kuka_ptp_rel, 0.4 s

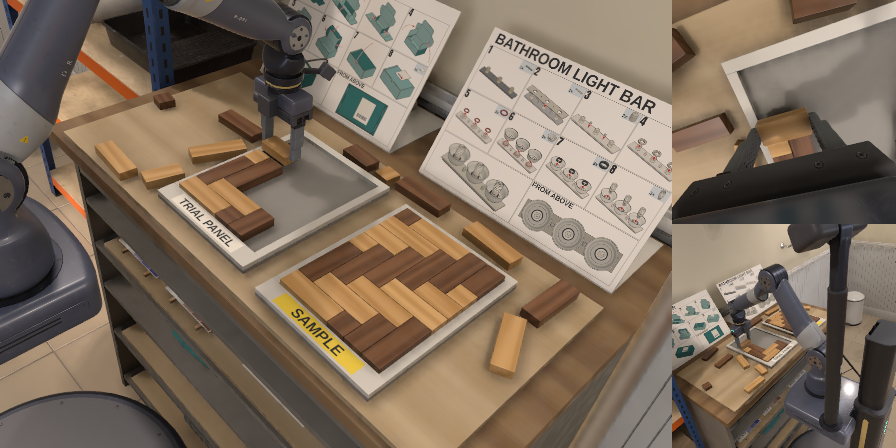R joints 3 45 76 0 60 -3, 568 -29 61, -1 0 -100, -1 -100 0, 69. Torso joints 526. Base. Camera -100 -798 741, 56 51 -65, 72 -69 8

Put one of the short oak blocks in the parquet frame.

PTP_REL {A1 -0.28, A2 1.15, A3 1.13, A4 -0.01, A5 -2.28, A6 0.29}
GRIP(59.4)
